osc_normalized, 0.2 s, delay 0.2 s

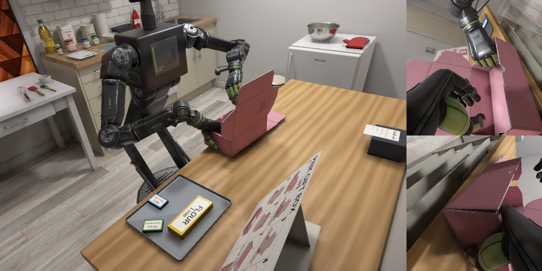R 467 -109 866, 60 -9 -80, 2 99 -10, 3, tips 16 32 123, 20 52 123, 3 48 126, -13 47 122, -27 49 109. L 438 86 975, 53 -10 -84, -13 97 -20, 21, tips 15 -29 124, 21 -64 125, 4 -65 125, -12 -66 122, -27 -67 110. Base. Camera 1023 -828 1519, -56 62 -55, 78 63 -7

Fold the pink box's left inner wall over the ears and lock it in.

[-0.008, -0.001, -0.017, 0.001, -0.003, 0.071, 1.00, 0.000, 0.000, 0.000, 0.000, 0.000, 0.000, 0.000, 0.000, 0.000, 0.000, 0.000, 0.000, 0.000, 0.000, 0.000, 0.000, 0.000, 0.000, 0.000, 0.000, 0.000, 0.56, 0.000, 0.000, 0.000, 0.000, 0.000, 0.000, 0.000, 0.000, 0.000, 0.000, 0.000, 0.000, 0.000, 0.000, 0.000, 0.000, 0.000, 0.000]
